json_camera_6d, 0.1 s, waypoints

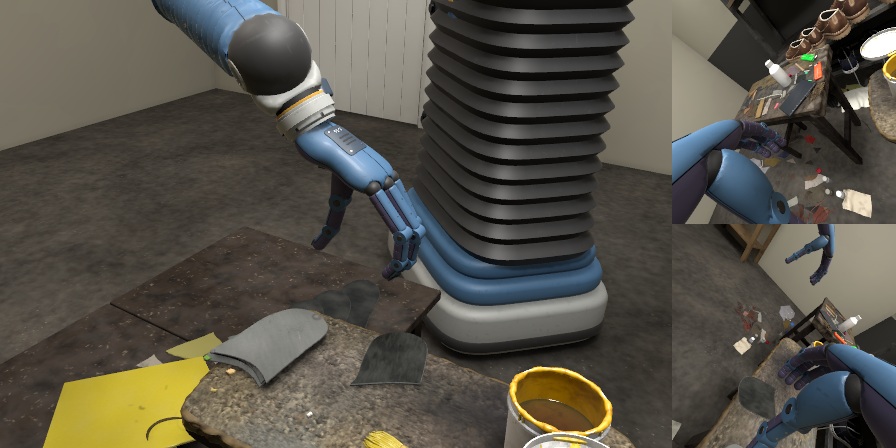R 25 30 690, 1 89 45, 86 22 -46, 88, tips 15 -10 142, 23 93 142, 6 93 142, -10 94 137. L 443 25 583, -1 89 45, -21 -44 87, 116, tips 15 27 139, 23 -111 142, 6 -111 142, -11 -112 137. Camera 458, 1 -89 -45
{"right": {"position": [0.025, 0.030, 0.690], "rotation": [0.511, -0.387, 0.768, 0.860, 0.224, -0.459], "gripper": 0.088, "thumb": [0.015, -0.010, 0.142], "index": [0.023, 0.093, 0.142], "middle": [0.006, 0.093, 0.142], "ring": [-0.010, 0.094, 0.137]}, "left": {"position": [0.443, 0.025, 0.583], "rotation": [-0.978, 0.088, -0.190, -0.209, -0.442, 0.872], "gripper": 0.116, "thumb": [0.015, 0.027, 0.139], "index": [0.023, -0.111, 0.142], "middle": [0.006, -0.111, 0.142], "ring": [-0.011, -0.112, 0.137]}}

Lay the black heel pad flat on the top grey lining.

{"right": {"position": [0.059, 0.094, 0.678], "rotation": [0.278, -0.428, 0.860, 0.961, 0.113, -0.254], "gripper": 0.088, "thumb": [0.015, -0.010, 0.143], "index": [0.023, 0.093, 0.142], "middle": [0.006, 0.093, 0.142], "ring": [-0.010, 0.094, 0.137]}, "left": {"position": [0.442, 0.025, 0.584], "rotation": [-0.978, 0.087, -0.190, -0.208, -0.442, 0.873], "gripper": 0.116, "thumb": [0.015, 0.027, 0.139], "index": [0.023, -0.111, 0.142], "middle": [0.006, -0.111, 0.142], "ring": [-0.011, -0.112, 0.137]}}
